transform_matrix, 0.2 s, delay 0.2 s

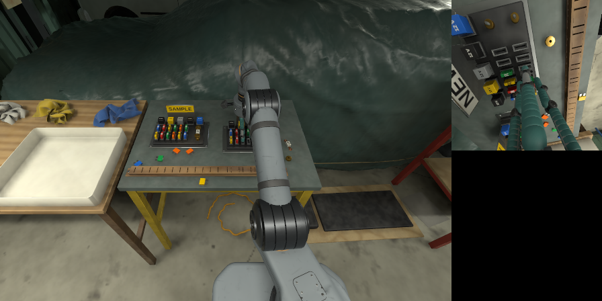R 706 81 75, -1 -5 -100, -86 -51 3, 34. Base. Head 0 49. Camera 18 169 755, 66 0 -75, 0 -100 0
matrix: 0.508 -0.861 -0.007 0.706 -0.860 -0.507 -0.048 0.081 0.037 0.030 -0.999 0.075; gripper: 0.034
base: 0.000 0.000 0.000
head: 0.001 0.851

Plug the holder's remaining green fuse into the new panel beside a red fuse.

matrix: 0.508 -0.861 -0.008 0.706 -0.861 -0.507 -0.046 0.082 0.036 0.030 -0.999 0.071; gripper: 0.025
